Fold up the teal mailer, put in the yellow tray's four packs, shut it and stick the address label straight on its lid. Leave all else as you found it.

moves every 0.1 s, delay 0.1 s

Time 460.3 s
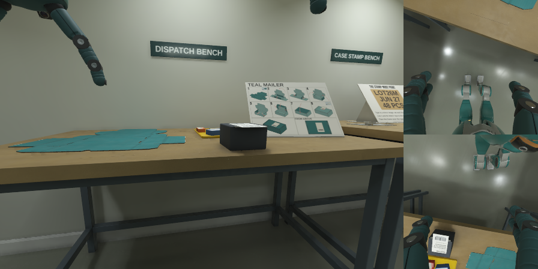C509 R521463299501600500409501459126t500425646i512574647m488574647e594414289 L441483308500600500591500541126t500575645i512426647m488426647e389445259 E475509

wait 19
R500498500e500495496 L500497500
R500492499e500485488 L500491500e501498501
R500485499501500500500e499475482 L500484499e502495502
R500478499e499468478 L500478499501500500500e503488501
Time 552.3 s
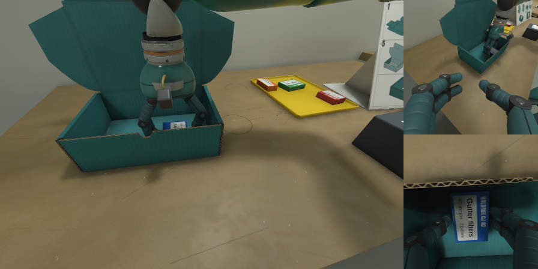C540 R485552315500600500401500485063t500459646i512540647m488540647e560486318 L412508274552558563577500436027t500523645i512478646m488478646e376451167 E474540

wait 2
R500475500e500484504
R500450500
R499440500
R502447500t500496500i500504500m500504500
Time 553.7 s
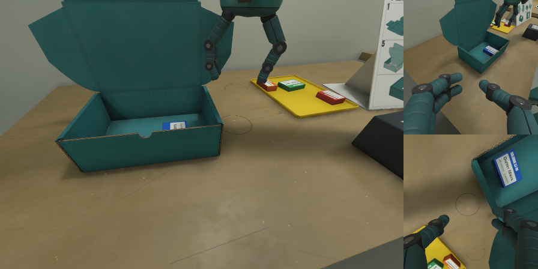C540 R522524329500600500406500533072t500454646i512544647m488544647e595466313 L412508274552557563577500436027t500523645i512478646m488478646e376451167 E474540

R563508550500525500500
R563510558500525500500
R561512562500525499500
R558514564501524499500
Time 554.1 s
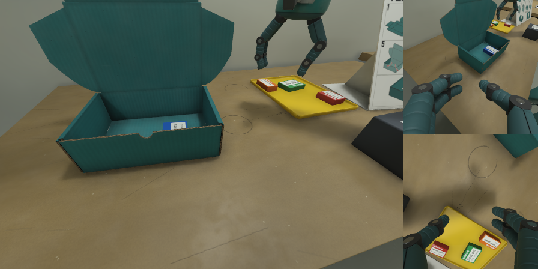C540 R550527350499600499425500566072t500454646i512544647m488544647e609462305 L412509274552557563577500436027t500523645i512478646m488478646e376452167 E474540

R549515558501521499500e486510510
R541514553501518500500e478511515
R532512546501515500500
R526512540501513499500
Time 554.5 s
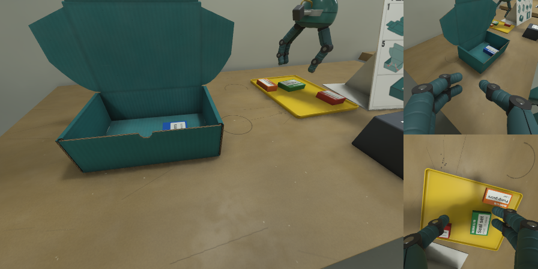C540 R573533375499600499450500587072t500454646i512544647m488544647e604466308 L412509274552558563577500436027t500523645i512478646m488478646e376451167 E474540

R515508526501508499500
R505504511
hold
hold
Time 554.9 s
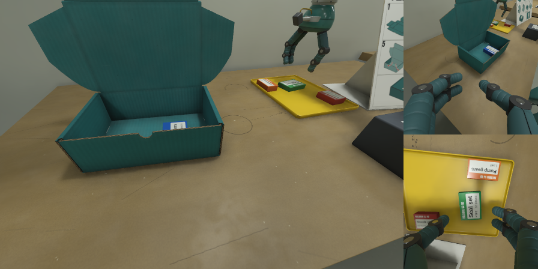C540 R581536387499600500462500593072t500454646i512544647m488544647e594470313 L412508274552558563577500436027t500523645i512478646m488478646e376451167 E474540

R500511500
R503523501
R503528501
R501525501500499500500
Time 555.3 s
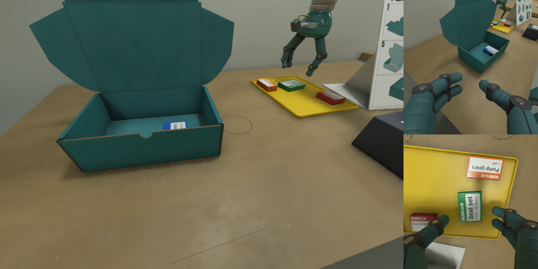C540 R581541387500600500461500592072t500454646i512544647m488544647e593472313 L412509274552558563577500436027t500523645i512478646m488478646e376451167 E474540

R500522500
R500519500t500504500i500496500m500496500
R500515500t500505500m500495500
R500511500i500495500
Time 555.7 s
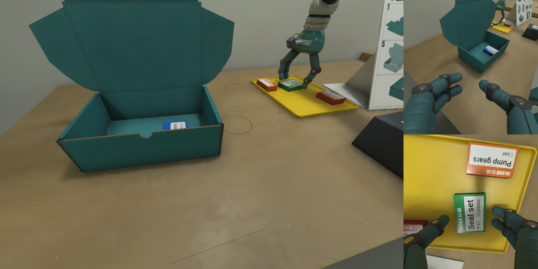C540 R582550387500600500461500592071t500455646i512543647m488543647e590477314 L412508274552558563577500436027t500523645i512478646m488478646e376451167 E474540

R500506500t500505500i500495500m500495500
Rt500505500i500495500m500495500
Rt500505500i500495500m500495500
Rt500505500i500495500m500495500
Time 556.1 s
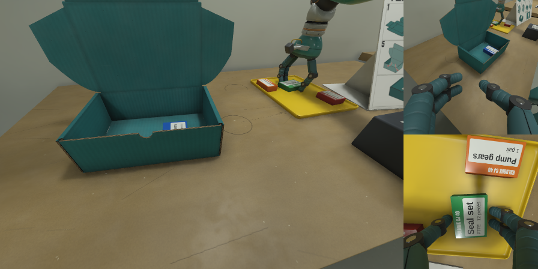C540 R582553387500600500461500592060t500460646i512538647m488538647e589479314 L412508274552558563577500436027t500523645i512478646m488478646e376451167 E474540

Rt500505500i500495500m500495500
Rt500505500i500495500m500495500
Rt500502500i500495500m500495500
Rt500502499i500498499m500498499
R500500500t500507499i500496499m500496499
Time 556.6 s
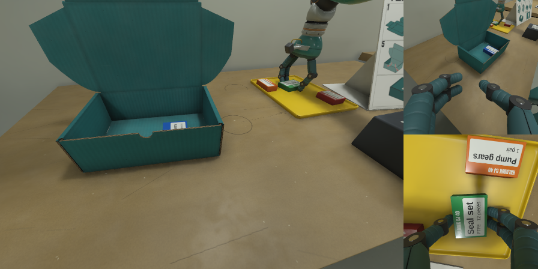C540 R582553387500600500461500592052t500464646i512533647m488533647e589479314 L412509274552558563577500436027t500523645i512478646m488478646e376451167 E474540

R500489500t500512498i500493499m500493499
R500476500t500513498i500492499m500492499
R500467500i500491498m500491498
R499466498i500490498m500490498
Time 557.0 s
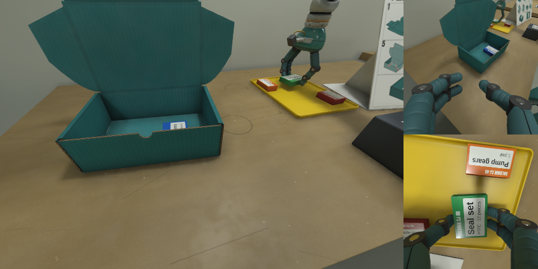C540 R582546387500600500461500592050t500466646i512533647m488533647e591476314 L412508274552558563577500436027t500523645i512478646m488478646e376451167 E474540

R495470492500498500500e517481496
R490477484500496500500
R482483472499493500500
R474484461499491500500e530491483
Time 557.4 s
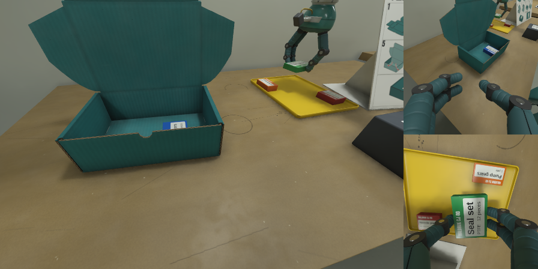C540 R579535382500600501457500590049t500466646i512532646m488532646e599469311 L412508274552558563577500436027t500523645i512478646m488478646e376451167 E474540

R467485453500488500500e528492482
R459486445500485500500e522489485
R451486439499483501500e514487489
R442489434498480501500
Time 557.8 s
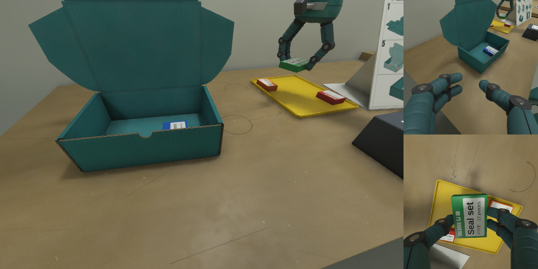C540 R563528361501600501440500580049t500466646i512532646m488532646e610464304 L412508274552558563577500436027t500523645i512478646m488478646e376451167 E474540

R433488433499477500500
R429493443499477500500
R429495459499478501500e460512526
R425498473499477501500e445513530
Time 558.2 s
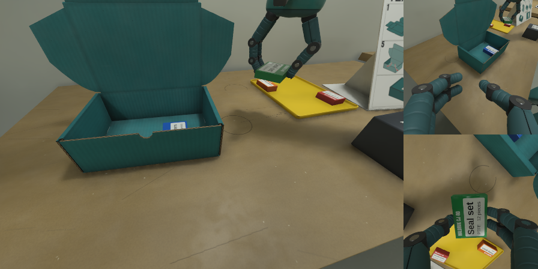C540 R535524335500600501418500557049t500466646i512532646m488532646e607465307 L412509274552558563577500436027t500523645i512478646m488478646e376452167 E474540

R420500483499476500500e432516530
R414502488499475500500e421516525
R411503489500474500500
R413502490500474501500
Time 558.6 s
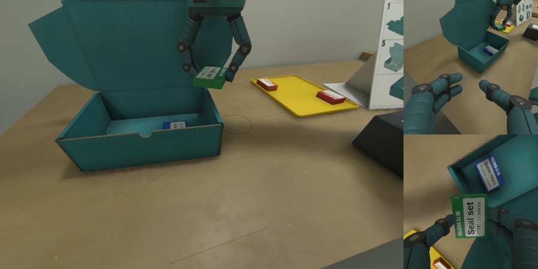C540 R500524328501600499403501524049t500466646i512532646m488532646e579470319 L412508274552558563577500436027t500523645i512478646m488478646e376451167 E474540

R417503490500475501500
R430503492500478501500
R445503495501483501500
R469502498501491501500
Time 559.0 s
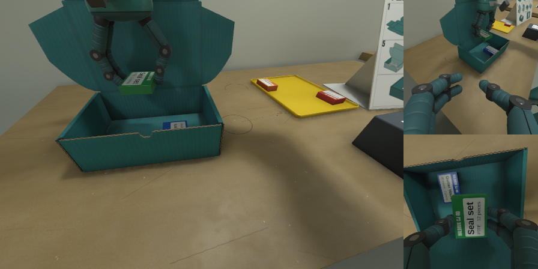C540 R468525324501600499401501490049t500466646i512532646m488532646e544472319 L412508274552558563577500436027t500523645i512478646m488478646e376451167 E474540

hold
R500501501500499501500
hold
hold
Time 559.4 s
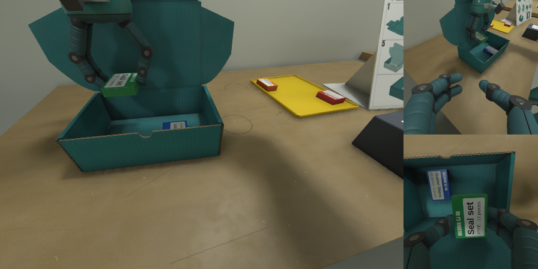C540 R462526324500600500401500484049t500466646i512532646m488532646e536472317 L412508274552558563577500436027t500523645i512478646m488478646e376451167 E474540

R500520501
R500540502
R500549502e499522495
R499545502e498519495
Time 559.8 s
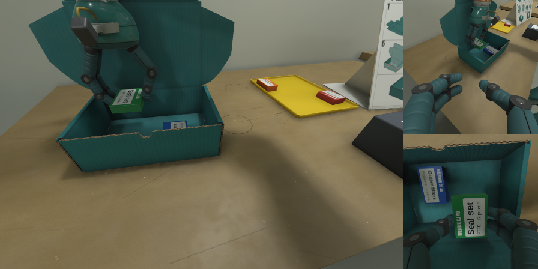C540 R462537325500600500401500484049t500466646i512532646m488532646e536477316 L412508274552558563577500436027t500523645i512478646m488478646e376451167 E474540

R500536501
R500527500
R500515501
R501511500t500509498i500493499m500493499
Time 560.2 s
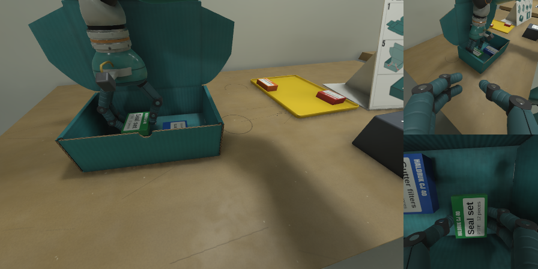C540 R462551325500600500401500484049t500466646i512532646m488532646e536484314 L412508274552558563577500436027t500523645i512478646m488478646e376451167 E474540

R500505500t500503500i500498500m500498500
Rt500499500i500501500m500501500
Rt500498500i500502500m500502500
R500501500t500497500i500503500m500503500
Rt500496500i500504500m500504500
Rt500494500i500507500m500507500
